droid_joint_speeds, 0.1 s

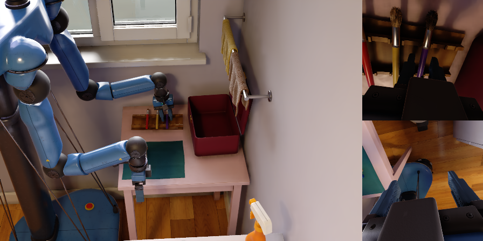R joints 4 -4 119 0 -115 -4, 394 -239 121, 0 0 -100, 0 -100 0, 94. L joints 9 7 91 2 -89 79, 507 275 34, 14 -1 -99, 99 -4 14, 30. Torso joints 672. Base. Camera 495 -1392 1468, 4 75 -66, 100 -5 0

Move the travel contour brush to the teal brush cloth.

[0.00, 0.00, 0.00, 0.00, 0.00, 0.00, 0.00, 0.00, 0.00, 0.00, 0.00, 0.00, 0.00, 1.00, 0.000, 0.000, 0.000, 0.00]
